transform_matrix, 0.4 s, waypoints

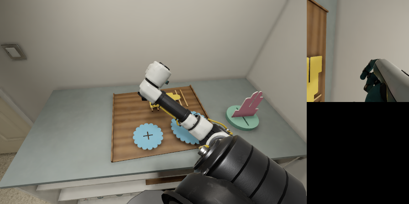R 449 -510 242, 2 -72 -69, 100 -1 4, 32, tips 16 15 108, 16 79 109, 7 43 75, -10 40 66, -21 39 60. Base. Head -45 45. Camera 49 -62 679, 50 -50 -71, -71 -71 0
matrix: 0.034 0.999 0.018 0.449 0.690 -0.010 -0.724 -0.510 -0.723 0.037 -0.690 0.242; gripper: 0.032; thumb: 0.016 0.015 0.108; index: 0.016 0.079 0.109; middle: 0.007 0.043 0.075; ring: -0.010 0.040 0.066; little: -0.021 0.039 0.060
base: 0.000 0.000 0.000
head: -0.784 0.785

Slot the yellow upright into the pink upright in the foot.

matrix: 0.354 0.891 -0.285 0.456 0.672 -0.454 -0.585 -0.609 -0.650 0.015 -0.759 0.132; gripper: 0.031; index: 0.015 0.079 0.109; middle: 0.007 0.043 0.074; little: -0.021 0.039 0.059
base: 0.000 0.000 0.001
head: -0.782 0.786
